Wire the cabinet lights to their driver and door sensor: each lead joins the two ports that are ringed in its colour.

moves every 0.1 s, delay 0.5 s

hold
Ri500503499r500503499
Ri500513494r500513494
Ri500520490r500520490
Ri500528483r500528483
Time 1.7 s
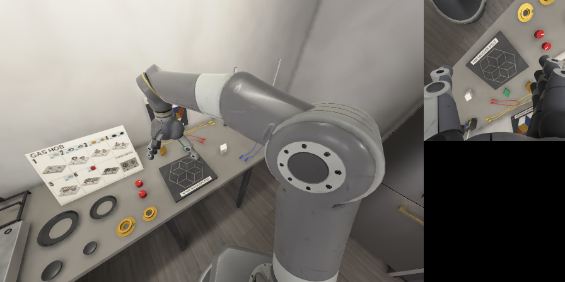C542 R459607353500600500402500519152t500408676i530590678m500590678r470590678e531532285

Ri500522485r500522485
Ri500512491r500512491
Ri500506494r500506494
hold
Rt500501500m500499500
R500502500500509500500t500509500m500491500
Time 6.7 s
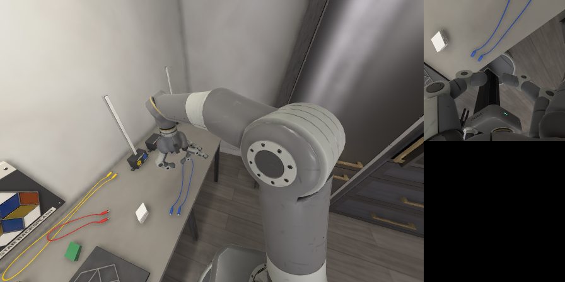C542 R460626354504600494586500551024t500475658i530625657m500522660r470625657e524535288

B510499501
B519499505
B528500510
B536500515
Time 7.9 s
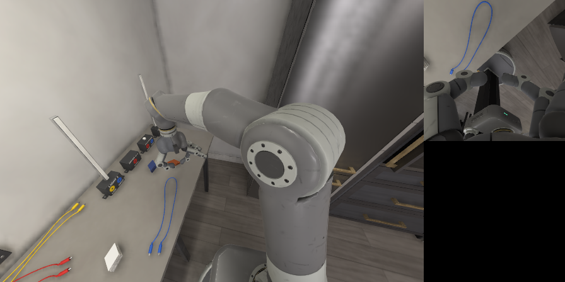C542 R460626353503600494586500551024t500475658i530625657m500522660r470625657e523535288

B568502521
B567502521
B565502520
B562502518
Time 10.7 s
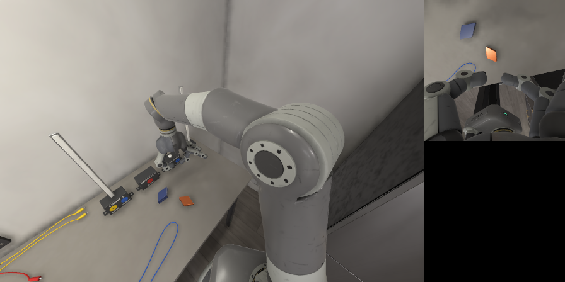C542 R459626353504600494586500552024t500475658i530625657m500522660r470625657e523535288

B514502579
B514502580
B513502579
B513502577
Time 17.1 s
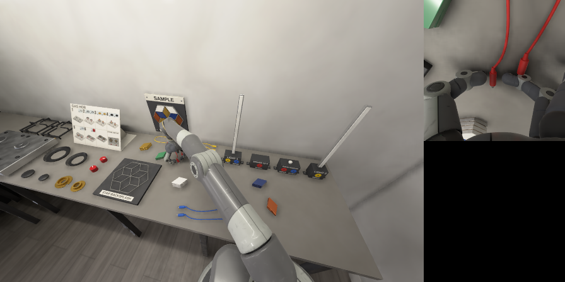C542 R439688413504600494585500552025t500475659i530625657m500523661r470625657e492607336

Rt500504500m500495501
Rm500495500
Rt500504500m500495500
Rt500504500m500495500
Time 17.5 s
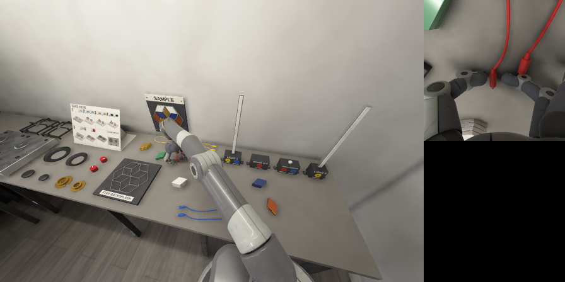C542 R439688413504600495585500552024t500475658i530625657m500523660r470625657e492606336

R500502500m500496500
Rt500503500m500496500
Rt500503500m500496500
Rt500503501m500499501
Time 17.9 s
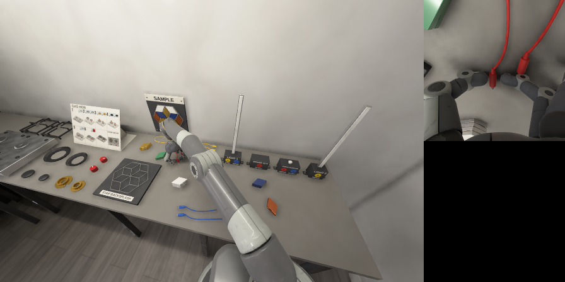C542 R439688413504600495585500552018t500478658i530625657m500519660r470625657e492605336

Rt500504498i500498502m500493496r500498502
Rt500512492i500493506m500479486r500493506
Rt500520486m500468475
Rt500521486i500493506m500467474r500492506
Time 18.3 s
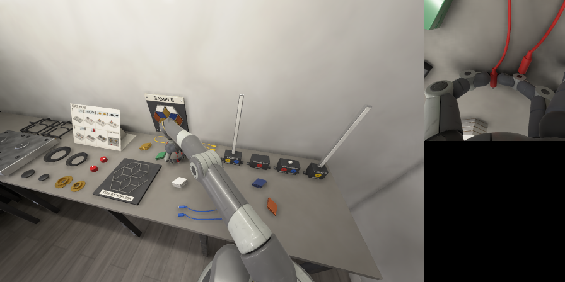C542 R439688412503600494585500552010t500481657i530625657m500515659r470625657e492606336

Rt500522486i500492506m500467474r500492506
Rr500492506
Ri500492506m500466474r500492505
Ri500492506r500492505
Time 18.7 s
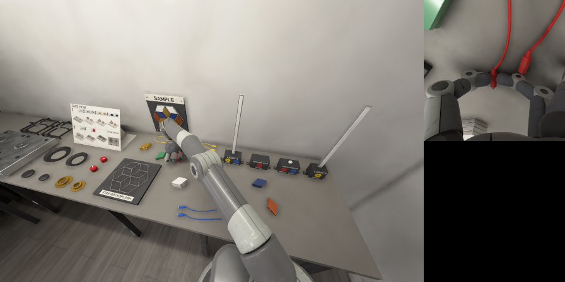C542 R439689412503600494585500552005t500483657i530623658m500512659r470623659e492606336

Rr500492505
Ri500492506r500492505
hold
Ri500492506m500466473r500492505
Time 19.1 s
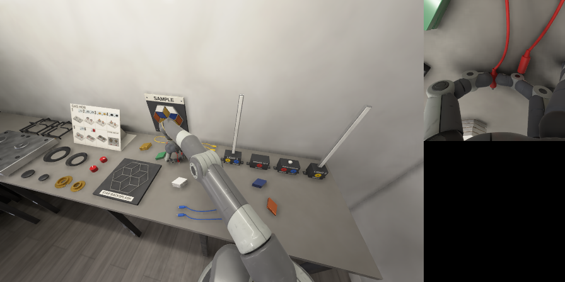C542 R439689413505600495585499552003t500485656i530620661m500512658r470615664e492606336

R499496498
R499486498r500492505
R501471499499494501500i500492505r500492505
R503455499501485498500i500492505r500492504
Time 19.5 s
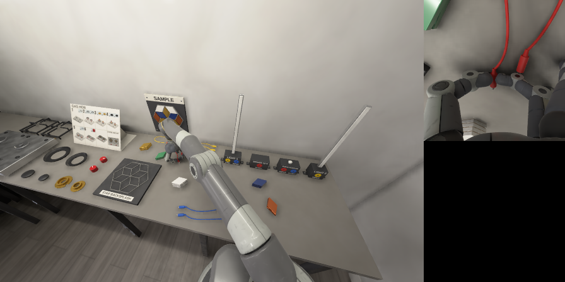C542 R439688413505600496585498552003t500485656i530617663m500511659r470612667e492606336

R508452495503481497500i500492505r500492504
R515462490503482496500i500492505r500494503
R520468489502483496500e520452488
R522474488502483497500e525454489
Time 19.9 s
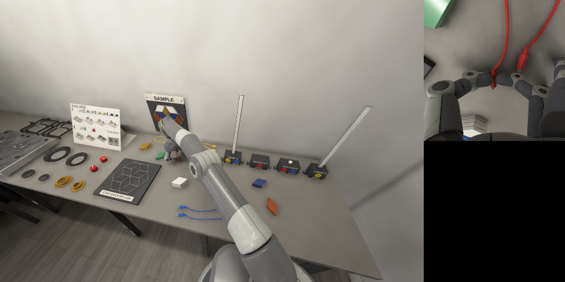C542 R439684412505600495584499554003t500485656i530610668m500511659r470604671e492604335

R526483486503484498500e528453485
R531489483504484498500
R533492482504484498500
R537495480504482497500
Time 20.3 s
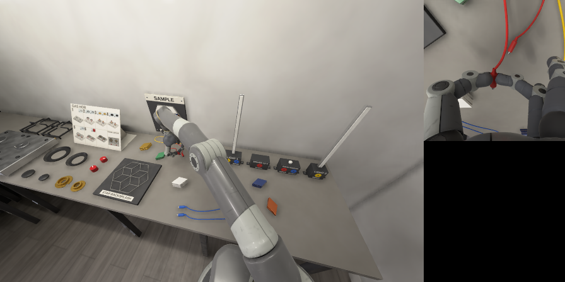C542 R444666410510599501567492574003t500485656i530601674m500511659r470596676e494587331

R541499477504480497500
R544500476504479498500
R548500474505478499500
R551501473505476499500
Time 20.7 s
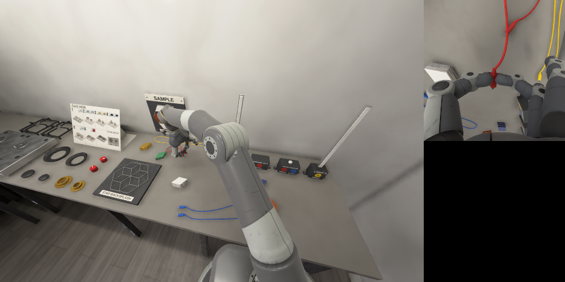C542 R456658404512599510545486588003t500485656i530599675m500511659r470595676e507566324

R554500471506475500500
R553501474506476501500
R546501480504479501500e522483464
R539501486503482500500e515488471
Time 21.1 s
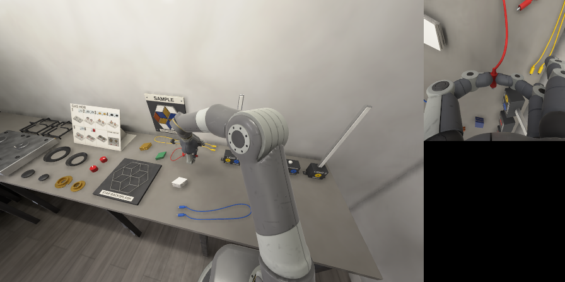C542 R475658394510597521515477596003t500485656i530599675m500511659r470595676e521549312

R535501489503484501500
R532500491503487501500
R528500495502489501500
R524500496502489501500
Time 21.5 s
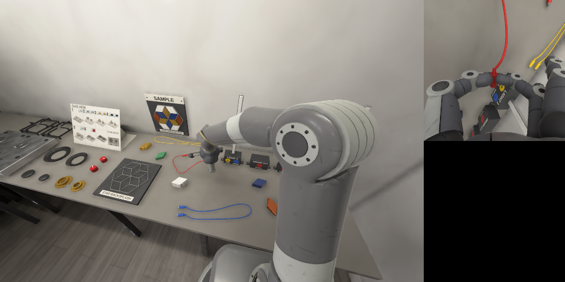C542 R498658383499594533479468592003t500485656i530599675m500511659r470595676e536535293

R525500496502489501500e510498491
R526500496502489502500e511499493
R526501497502489502500
R527501499502489502500
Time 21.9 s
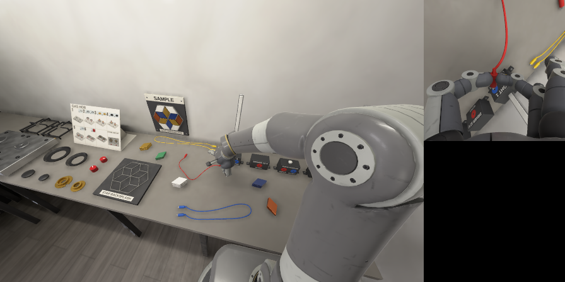C542 R512658379490592537459462583003t500485656i530599675m500511659r470595676e543531282

R526500499501488502500
R526500499502488502500
R529500499502488502500
R534501499502486503500
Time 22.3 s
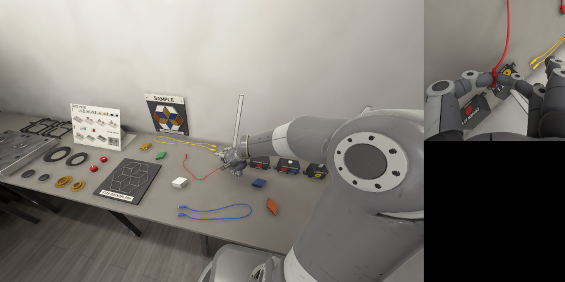C542 R524658377481591538447458574003t500485656i530599675m500511659r470595676e549530278

R538501501503483503500
R542503502503482504500
R549509503502479505500e546521516
R552518506502476505500e544528527
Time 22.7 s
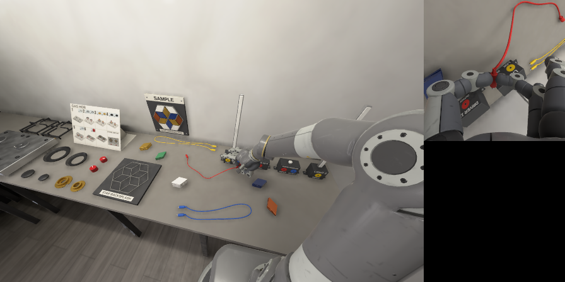C542 R535658376472589536436455562003t500485656i530599675m500511659r470595676e557531277

R542532511502479505500e546536533
R529540512501485503500
R516537510500493501500
R505527508
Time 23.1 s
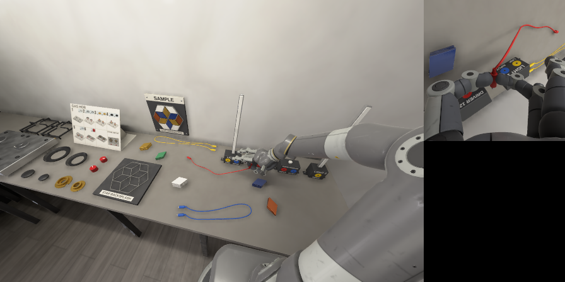C542 R553659377458585531425448541003t500485656i530599675m500511659r470595676e574535279

R500513504501500499500
R499503501
Rt500521487i500501499m500466472r500499500
hold
